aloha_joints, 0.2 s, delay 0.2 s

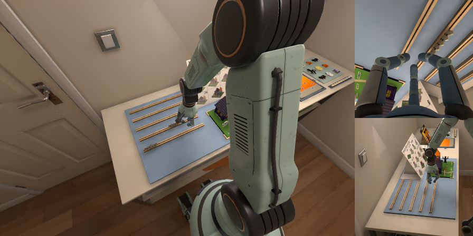R joints 8 20 123 2 30 -9, 377 -52 93, -1 0 -100, 100 0 -1, 21, tips 0 -18 147, 16 10 147, -16 10 146. Torso joints 271. Base. Camera 37 178 709, 51 -26 -82, -45 -89 0
[0.132, 0.349, 2.144, 0.042, 0.522, -0.166, 0.15, 0.000, -0.018, 0.147, 0.016, 0.010, 0.147, -0.016, 0.010, 0.146, 0.271, 0.000, 0.000, 0.000]

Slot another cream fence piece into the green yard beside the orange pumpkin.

[-0.002, 0.450, 1.985, 0.014, 0.567, -0.001, 0.15, 0.000, -0.019, 0.147, 0.016, 0.010, 0.147, -0.016, 0.010, 0.146, 0.271, 0.000, 0.000, 0.000]
